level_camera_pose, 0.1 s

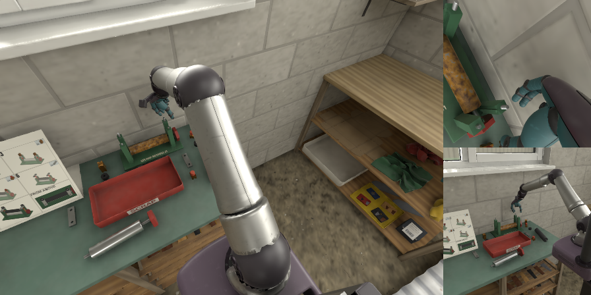R -242 630 699, 27 96 5, -78 19 59, 55, tips 15 12 124, 24 82 126, 6 82 125, -10 41 66, -22 39 59. Base. Camera 803, 0 78 63, 100 0 0
R440658425527596505422519559055t500500500i500500500m500500500r500500500l500500500 B500500500

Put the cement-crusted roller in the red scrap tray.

R427655414520596481445527579055m501501500
